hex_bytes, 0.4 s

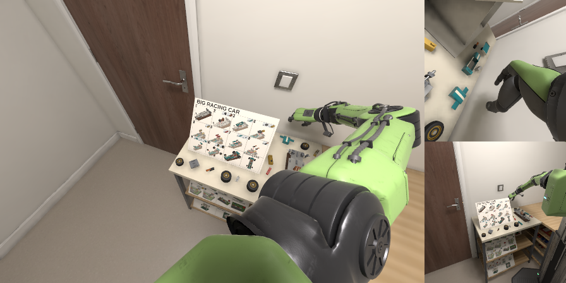R 445 589 586, 24 86 45, -88 0 47, 31, tips 15 15 124, 15 79 125, 6 44 74, -10 40 66. Base. Head -38 52. Camera 757, 0 79 61, 100 0 0

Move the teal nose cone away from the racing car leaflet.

9298049D980E7E2811AC7800800800800800800800800800800800800800800800800800
